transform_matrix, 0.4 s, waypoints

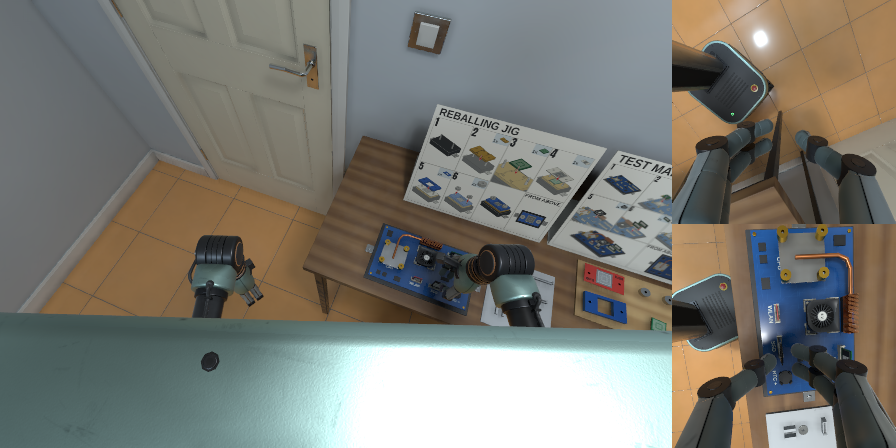R 338 -270 97, 14 14 -98, 93 -37 8, 16, tips 0 -17 146, 12 16 146, -12 16 146. L 306 231 82, -3 3 -100, 77 64 -1, 24, tips 0 21 145, 12 -20 147, -12 -20 146. Base. Camera 113 1 872, 44 1 -90, 3 -100 0
right matrix: 0.352 0.926 0.137 0.338 0.919 -0.370 0.135 -0.270 0.176 0.078 -0.981 0.097; gripper: 0.016; thumb: 0.000 -0.017 0.146; index: 0.012 0.016 0.146; middle: -0.012 0.016 0.146
left matrix: -0.643 0.765 -0.033 0.306 0.765 0.644 0.026 0.231 0.042 -0.008 -0.999 0.082; gripper: 0.024; thumb: 0.000 0.021 0.145; index: 0.012 -0.020 0.147; middle: -0.012 -0.020 0.146
base: 0.000 0.000 0.000

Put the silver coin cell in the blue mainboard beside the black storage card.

right matrix: 0.426 0.895 0.129 0.336 0.889 -0.441 0.125 -0.282 0.168 0.061 -0.984 0.100; gripper: 0.014; thumb: 0.000 -0.016 0.146; index: 0.012 0.015 0.146; middle: -0.012 0.015 0.146
left matrix: -0.638 0.769 -0.033 0.307 0.769 0.639 0.018 0.231 0.034 -0.014 -0.999 0.082; gripper: 0.023; middle: -0.012 -0.020 0.147
